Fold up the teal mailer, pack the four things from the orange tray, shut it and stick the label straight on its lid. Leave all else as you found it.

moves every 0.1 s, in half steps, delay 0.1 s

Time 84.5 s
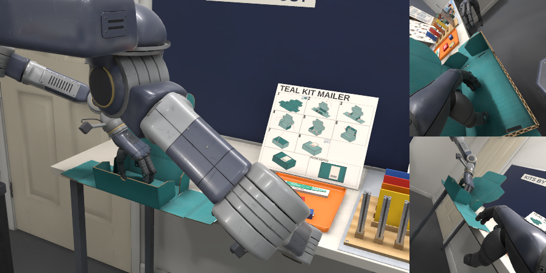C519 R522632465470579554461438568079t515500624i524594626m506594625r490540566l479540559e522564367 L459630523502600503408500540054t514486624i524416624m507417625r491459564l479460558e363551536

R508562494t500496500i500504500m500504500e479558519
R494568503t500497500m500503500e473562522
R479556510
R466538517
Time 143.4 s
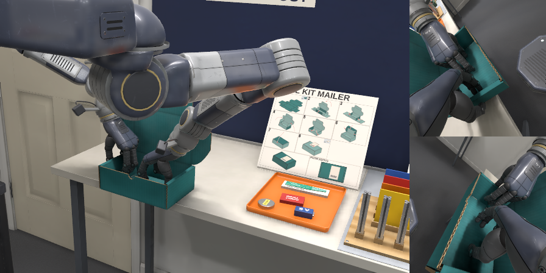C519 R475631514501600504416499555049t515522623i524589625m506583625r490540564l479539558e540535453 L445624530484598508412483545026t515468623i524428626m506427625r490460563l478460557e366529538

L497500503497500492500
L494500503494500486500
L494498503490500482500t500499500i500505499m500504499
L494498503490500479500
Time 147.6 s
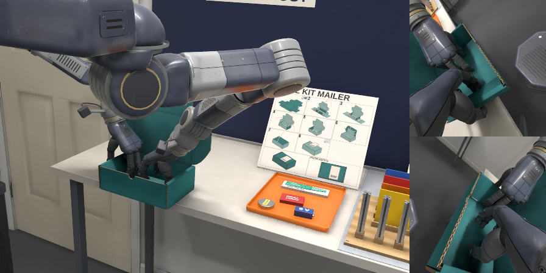C519 R475631514501600503416499555048t515522623i525589625m506581625r490540564l479539558e540535453 L447626529478597511414475544041t515476624i524421625m507419625r491460566l479461560e374526539

L500502500500500500500t500497500
L499502501t500497500
L499500501t500493500m500501500
L499500501500500500500t500495498i499504499m500504499r499500499l500500499
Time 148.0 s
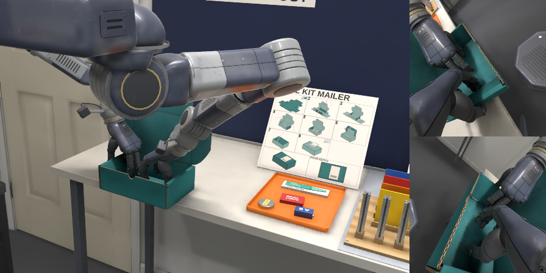C519 R475631514501600503416499555049t515522623i524589625m506582625r490540564l479539558e540535453 L447626529478597511414475544037t515472624i524420625m506419625r491460566l479461560e373526539

Li499504499r499500498l500499498
L500500500499500499500t500496498i499506500m500505499
L497500500499500496500t500494499i500505500r500499498l500499498
L496498501496500493500t500493499i500505500m500503500r500499498
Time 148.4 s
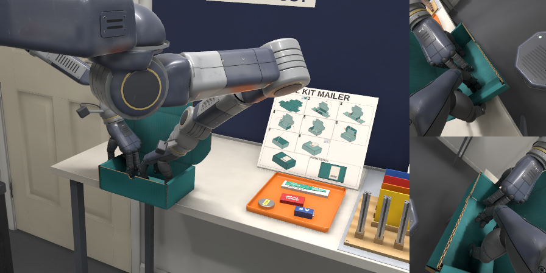C519 R475631514501600503416499555049t515522623i524589625m506583625r490540564l479539558e540535453 L446626529479597511414476545031t515469623i523422625m506422625r490460565l479460558e372527539

L496498501493500487500t501492498i500505500m500503500r500500498l500500498
L496498501493500485500t501491497i500506499m500504499
L496498501493500485500t501489497m500505499e462528493
L496500501491500486500t501488496i499505499m500505499r500500499
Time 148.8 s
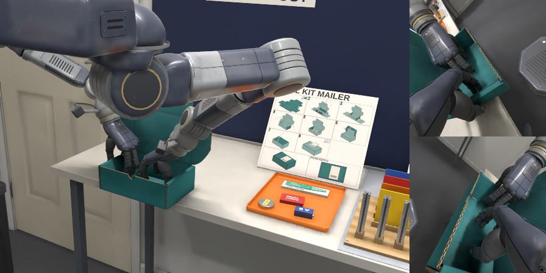C519 R475631514501600503416499555049t515522623i524589625m506583625r490540564l479539558e540535453 L446625529487599507412485546026t515467623i524426625m506425624r490459562l478460556e365531538

L496500501490500485500t501488496i499505499
L496500501490498485500t502487496i499506500m500504500
L496500501493498485500t502486495i500506499m500504499l501500499
L497500500493500485500t502484495i500506499m499505499r500501499
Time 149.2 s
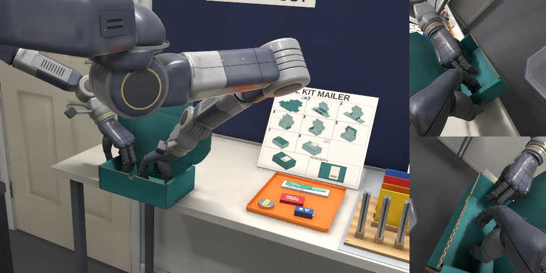C519 R475631514502600504416499555049t515522623i524589625m506583625r490540564l479539558e540535453 L446625530500600500411500546019t515464623i523429625m507429624r490458561l478460556e354541535

L497498500490500485500t502483494i500507499m499506499
L497498500490498485500t502482494
L497498500491498486500t503481493i499508498m500507498r500500499
L499498499493500487500t503480492i499509498m500508497l500499499
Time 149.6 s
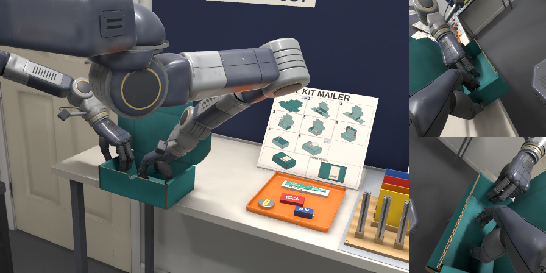C519 R475631514501600503416499555049t515521623i524589625m506583625r490540564l479539558e540535453 L445624530512599494412514545016t515462623i524431625m506431625r490458560l479460555e347550531

Lt503479491i499511497m500510496
L501498499497500497500t503478490
Lt503477490i499511497r500500499
Lt504476489i499512497m500510496
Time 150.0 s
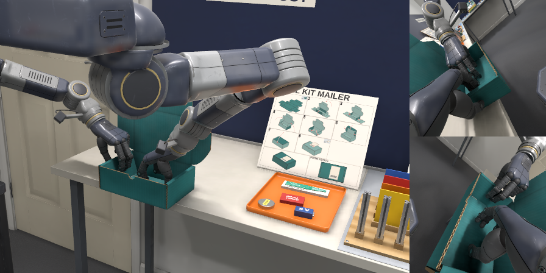C519 R475631514501600503416499555049t515521623i524589625m506583625r490540564l479539558e540535453 L445624530517598492413519545015t515462623i524431625m506431624r490458560l478459554e345553530

Lt504475489m500511496l500500499
Lt504474488i498513496r500500499
Lt504473487m499512495
L503498497500500503500e506490506
L503498497501500504500t505471486i498515496m499513495r500500499e509482508
L504498496503500506500
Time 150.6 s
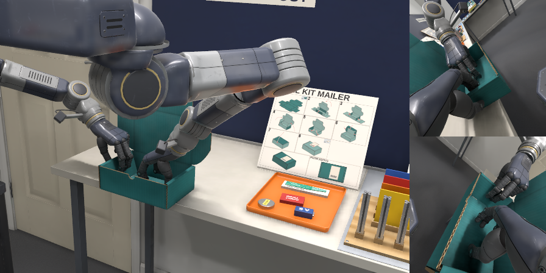C519 R475631514501600503416499555049t515521623i524588625m506583625r490540564l479539558e540535453 L445624530516598492413518545014t515461623i523432625m506432624r490458559l478459553e346552530

L506498497504500510500t505469484i499516495m500514494l501499499
L507498496506500511500m500515494r500500499
L507498496506500511500t505471486i499514496m500513495r500499498l500499499
L508498494506500511500t502484494i499507498m500506498r500500499
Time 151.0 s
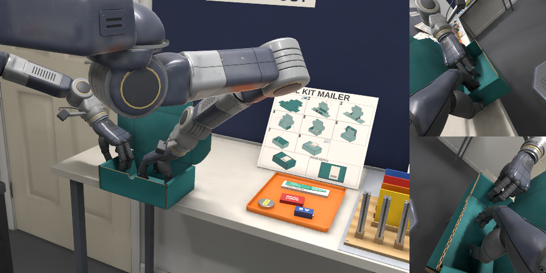C519 R475631514502600503416499555049t515521623i524588625m506583625r490540564l479539558e540535453 L445624530510599495412511545014t515462623i524433625m506432624r490458558l479459552e349547533

L508498494507500513500t500499499i499499500m500499500r500500501l500501501
L508498494507500513500t500500499i499498500m500498500l500501501
L508498494506500511500t500500499i500496500m500496500
Re493504510 L507500496506500511500t500498499i500499500m500499500e536466512
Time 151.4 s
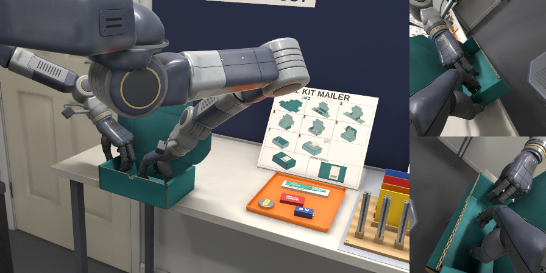C519 R475631514501600503416499555050t515521623i524588625m506583625r490540564l479539558e540535453 L446624529501600500411501546019t514466624i523432625m506432624r490458558l478459553e355540535

L508504497506500514500t500498499i500498500m499498500e538466512
L510508496507500515500t501510500i500492501m500491501r500500502l500500502e543472511
L511514497509500514500t501513500i500490501m500489502e547474509
L511516497507500515500t501513499i500491500m500490501r500503504l501502503e548476508
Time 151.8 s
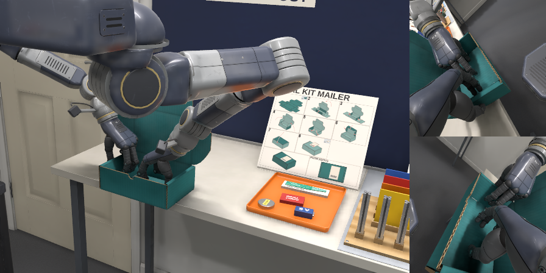C519 R475631514502600503416500555052t515519623i524589625m506583625r490540564l479539558e540535453 L447625528490599505412489545034t514474624i523424625m506424624r490458559l478459554e366532538

L508514500507500515500t501506500m500497501r500502504l501502503e550478506
L504512501506500511500t501495500i500501500m500501500r500501505l501501505e538484504
L501508501504500507500t501488499i500505500m500503499r500500502l501500502e524488501
L499504501503500506500i500506500e514490500
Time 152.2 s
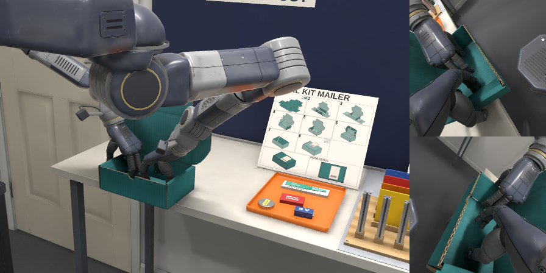C519 R476631514502600503416500555054t516516623i524590625m506581625r490540564l479539558e540535453 L448627528482598509413479545046t515481624i523419625m506421625r490460564l479461558e372528539

L497502503503500506500t500494499m500502500r500500499l500499499e508494500
L496502501503500506500t500496500i500503500m500502500r500500498l500499499
L494502503t500495500i500504500m500504500l500500499
L494500503501500504500t500494499i500505499m500505499l500500499
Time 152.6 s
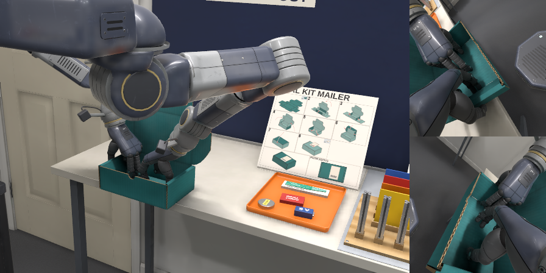C519 R475631514502600503416500555057t516514624i524590625m506582625r490540564l479539558e540534453 L447628529478597512414475544033t516472624i524423625m506423625r490459564l479460558e375527539

L494500503t500492498i500506499m500506499r500500499l500500499
L494502503500500503500t500491498i499506499m500505499r500500498
Lt500491497m500505499l500500499
L493500504501500501500t501490497i499506499m500506499
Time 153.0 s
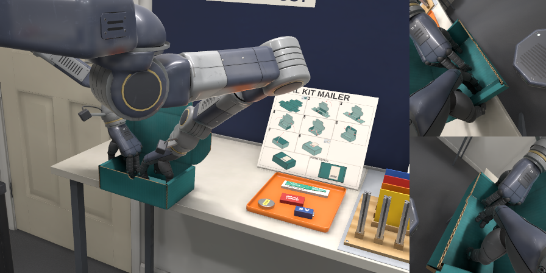C519 R475631514502600503416500555057t516515624i524590625m506583625r490540564l479539558e540534453 L447628529476596512415473544027t516469623i524427625m506426624r490459563l478460557e376526539

Lt501489497i500507499m500507499
L493500504500498503500t501488497m500509498r500500499l501500499
L492500506500498503500t501487496i499508499
Lt501486495i499509498m500511497
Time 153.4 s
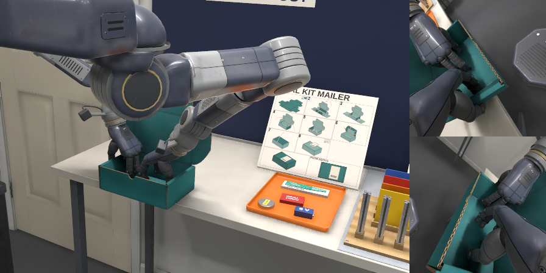C519 R475631514502600503416500555057t516515624i524590625m506583625r490540564l479539558e540534454 L446628529475596513415472544026t516467623i524427625m506426625r490458562l479460556e376525539

Lt501485495i499510498r500500499
Lm500512497
L493498504t501483494i499510498m500512496r500501499l500499499
L493496504500498497500t502482493i499511498m500512496r500501499
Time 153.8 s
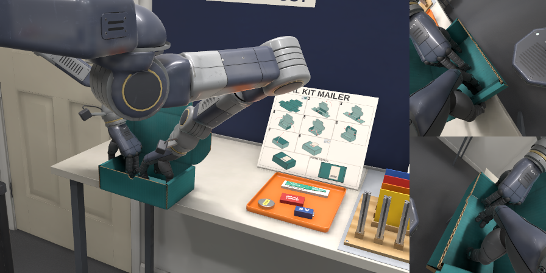C519 R475631514502600503416500555057t516515624i524590625m506583625r490540564l479539558e540534454 L446628529474596513415471544022t516466623i523429625m506428625r490457561l479460555e376525539

L493494504497498494500t502481493
L493494504497498494500t502479492i499510498m499511497l500500499
L493492504499498496500t502477491i499510498r500501499
L493492504499498496500t502476490i499510498m499511497
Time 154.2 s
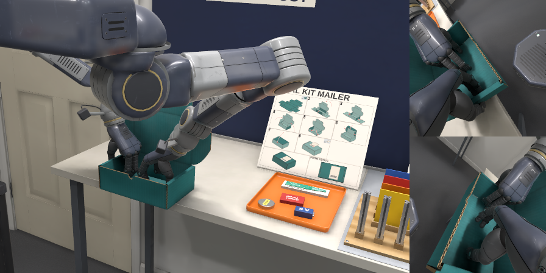C519 R475631514502600503416500555057t516515624i524590625m506583625r490540564l479539558e540534454 L446627529477596512415474545018t516465623i523433625m506432624r490457561l478459554e374526539

Lt503474489i499511497m500511496r500501499
Lt503473488i499512497m500512496
Lt503472488m500512496r500501499l500500499
Lt503471487i499512497
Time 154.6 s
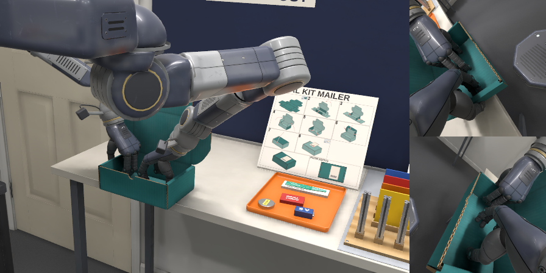C519 R475631514502600503416500555057t516515624i525590625m506583625r490540564l479539558e540534453 L446627529477597512415474545014t516464623i523435625m506435624r490456561l478459554e373526539

Lt503470486r500501499
Lt504470485m500510496
L499494504t504469484i499510496
Lt504469483i499510496m499510496l500499499
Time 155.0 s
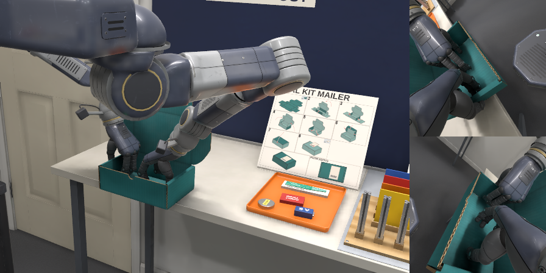C519 R475631514502600503416500555057t516515624i525590625m506583625r490540564l479539558e540534453 L445627529477596512415474545009t516462623i523438624m506438623r489454561l478460553e373526539

Lt504468483i499510496
Lt504467482r500502500
Lt505466481m500508496
L499490504496496493500t505465480i498510496m500509495r500501500
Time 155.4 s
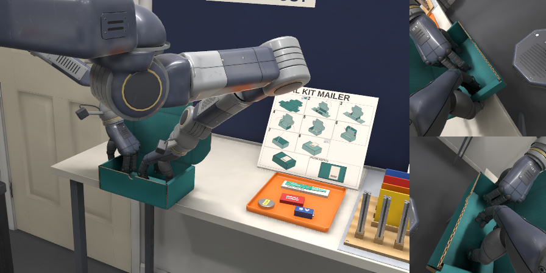C519 R475631514502600503416500555057t516515624i525590625m506583625r490540564l479539558e540534453 L445627529477596513415473546007t516462623i523440623m505440623r489454561l478459552e373526539

L500486503494496489500t505465479
L500484503491496483500t505464478l501500499
L499482504490496479500t506463477i499510496m500509496
L499482507488496478500e439532491
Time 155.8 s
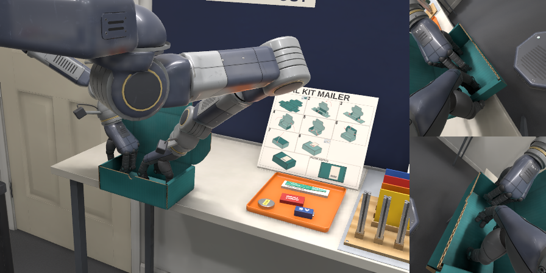C519 R475631514502600503416500555057t516514624i525590625m506583625r490540564l479539558e540534453 L445627529481598510414479547005t515462623i522441623m505441622r489452562l478459552e369528539

L499482507487494476500t505463478i499511495m500509495r500502498
L499482507487494476500
L499482507487494476500
L497482509488492480500m499506497
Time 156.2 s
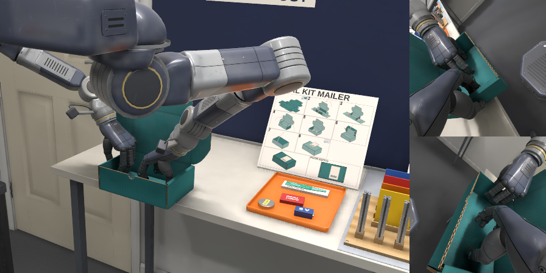C519 R475630514502600503416500555057t515515624i525590625m506583625r490540564l479539558e540534454 L445626529496600503413495549005t515464624i523444622m506445620r489450564l479459551e357538536

L500484508493492487500i499508497
Lt506460477
hold
hold
L501490507t504466482i499504498m500502499
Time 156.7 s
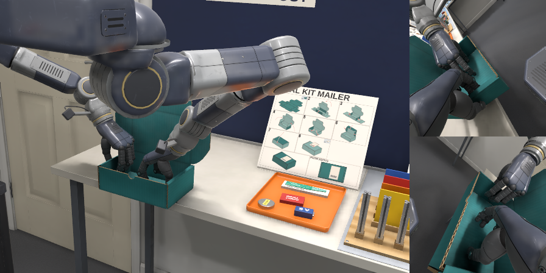C519 R475631514502600503416500555057t515516624i525591625m506584625r490540564l479539558e539534454 L445625529500600500413500549005t515465624i523445622m505445620r488450565l479459551e355540536

L500496508t503473488i499500500m501499501
L500504508497494494500t503477490i500498500m501497501
L499514507499494499500t502479492i500497501m501495502
L497520509t502481493i500496501
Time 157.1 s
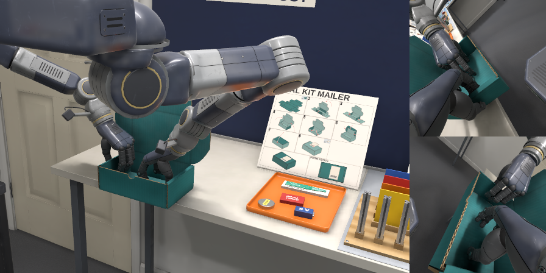C519 R475631514502600503416500555056t514516624i524591625m506584625r490540564l479539558e539534454 L445626529500600501413500548008t516467624i522444622m506443621r489450564l479459551e355541536

L497526509496494499500t501482494m500496501l500499500e499516499
Lt501483495i500497501e494516497
Lt500484495m500498501
L493518507t500485495i501498501
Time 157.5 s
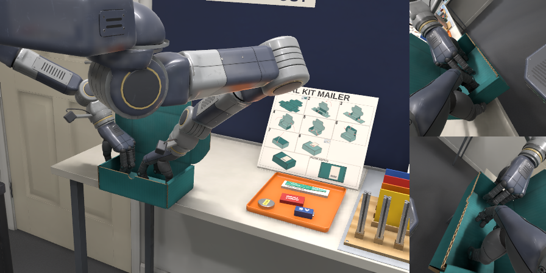C519 R475631514502600503416500555056t514516624i524591625m506584625r490540564l479539558e539534454 L446627529498600502412498548013t516468624i522439623m506439622r489451563l479458551e358539537

hold
Lm500499500
Lt500485496
hold
hold
Lt500485496
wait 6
L493516507
L493514507t501475490i499505498m500505498r501504499l500501501
Lt504462482i498512496m499511495
L493512507t505457477i498513495m499513494
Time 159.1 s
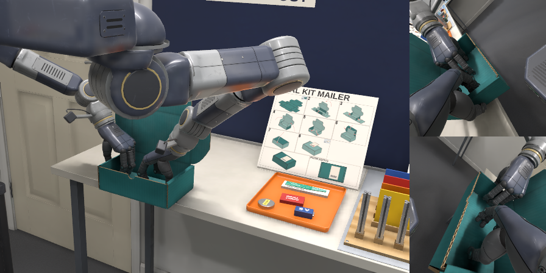C519 R475631514502600503416500555056t514516624i524591625m506584625r490540564l479539558e539534454 L446627529499600502412498548012t516468624i523441623m506440622r489451563l479458551e358540536

Lt505456476i499510496m499510496r500503498
Lm500505498
L494512506
hold
hold
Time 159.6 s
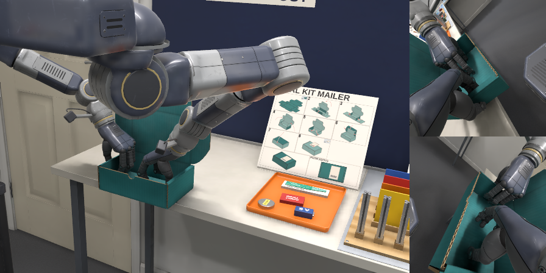C519 R475631514502600503416500555056t514516624i524591625m506584625r490540564l479539558e539534454 L446627529498600503413497549004t517466624i522446621m506447619r489451563l479458551e358539537

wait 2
L494506506t503463482i499504499m500501500l500500499
L494500506t502470487i500501500m500498501
L494492506493492493500t501476491i500498501m500496502
L496482507493492490500t501480493i500498501m500496502
L496474507490494485500t501483495i500498501m500496502
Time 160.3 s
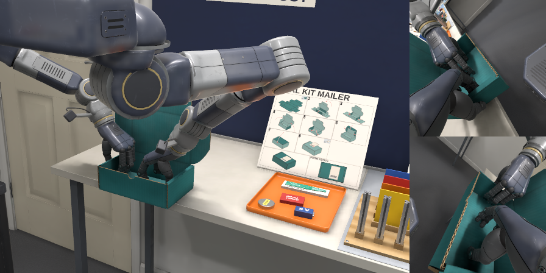C519 R475631514502600503416500555056t514516624i525591625m506584625r490540564l479539558e539534454 L445627529498600502412497548007t516466624i522444623m506444621r488450564l478458550e357539536

L496470507488494480500t501484495i501498501m500497502
L496480504493494485500t499485495m500498501
Lt499489497i500506498m500504499
Lt500492498i499507498r500501498
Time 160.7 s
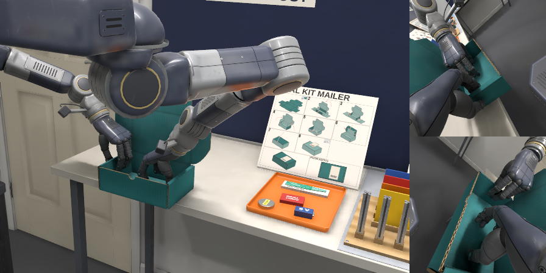C519 R475631514502600503416500554058t515513624i524589625m506583625r490540564l479539558e540534453 L444623530507600497411507546009t516461623i524437625m506437624r489454561l478459550e351543534

L503496500499500499500i499506498m500505498
hold
Lr500501499
L503500500t500488496i499508497m500506497l500500501
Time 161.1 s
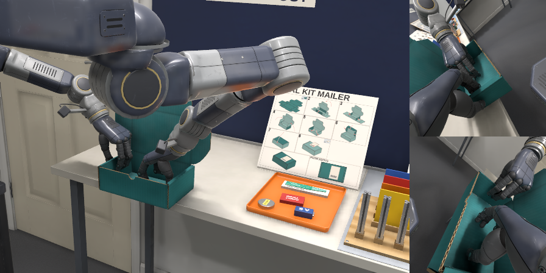C519 R475631514502600503416500555058t515513624i524589625m506583625r490540564l479539558e540534454 L445622530508600496411509546008t516462624i523438625m506439624r489455559l478458550e350544533

L503506500500500503500t502475490i498514495m500512494r501502499l500500502
L504510499503500506500t504462479i497521491m499518490
Lt505461478m499518491r500501499l501500500
Li497519491r500500498
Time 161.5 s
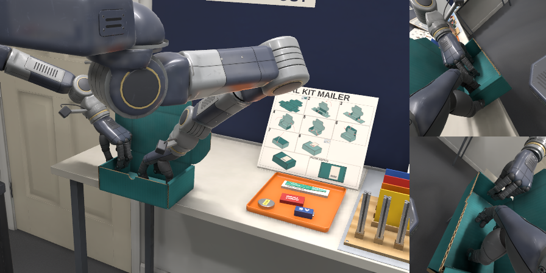C519 R475631514502600503416500555058t515513624i524589625m506583625r490540564l479539558e540535453 L445623530506600497411506546003t516460624i523442624m506442622r490456559l478459552e351543534

Ll500500499
L503504497r500500498
L503504497499500499500
L501502496
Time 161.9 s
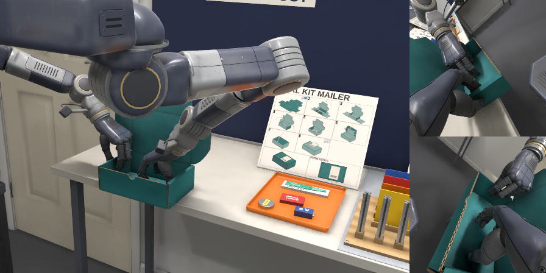C519 R475631514502600503416500555058t515513624i524589625m506583625r490540564l479539558e540535453 L445623530506600497411506545003t518460624i526442624m509442623r490456557l478459551e351543534

hold
hold
hold
L503510497t503468483i495514494m496513493
L503518497t502472486i496512495m496511494e510502504
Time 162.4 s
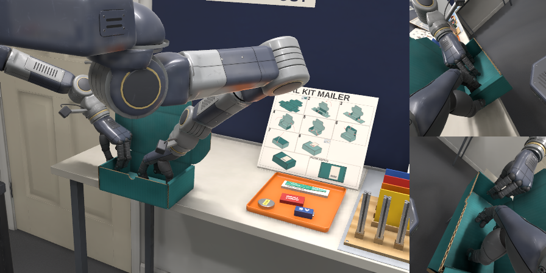C519 R475631514502600503416500555058t515513624i524589625m506583625r490540564l479539558e540534453 L445623530506600497411507545003t518460624i525442624m509442623r490456556l478459551e351543534

L501528496500502503500t502476489i496512495m497510495e510506504
L501536499501502504500t501476489i498508498m499506498
L501538499t501477490i499507498
L500534500t501478491i499506498m500505499
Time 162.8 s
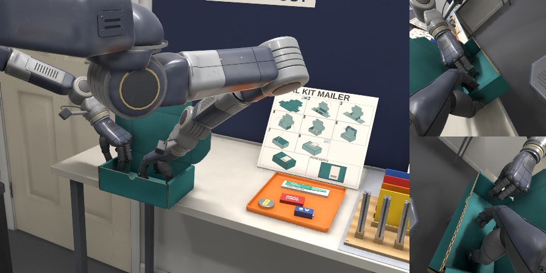C519 R475631513502600504416500555058t514513624i524589625m506583625r490540564l479539558e540535453 L445624530506600498411506546003t516460624i523441624m506442623r490456556l478459551e352543534

Lt501479492i499506498
Lt501480492m499504499
hold
Lt501480492i499505498
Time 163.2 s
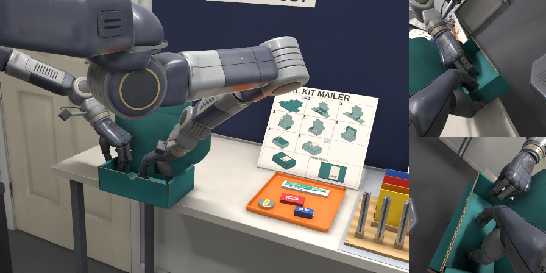C519 R475631513502600504416500555058t514513624i524589625m506583625r490540564l479539558e540535453 L445625530506600499411506546004t516461624i523441624m506442623r490456556l478459551e352543534

hold
hold
L501526499t502472487i499509497m500508496
L501522499497500506500i499510497
L501516499499500507500t501477490i499507498m500506498
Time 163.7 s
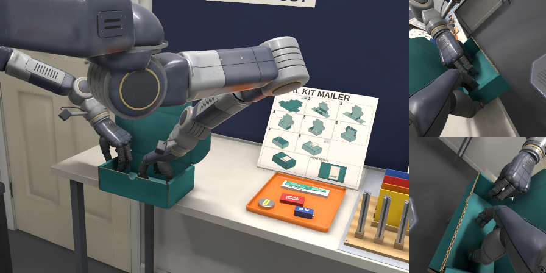C519 R475631513502600503416500555058t514513624i524589625m506583625r490540564l479539558e540535453 L445625530505600499411505546004t516460624i523441624m506442623r490456556l478459551e352543534

L501510499t501484494i500505499m500504499
L503502500499498504500t500495498i500502499m500502499
L503496500500498506500t500501500i500500499m500500499
L501492499501500504500t500502500i499499499m500499499
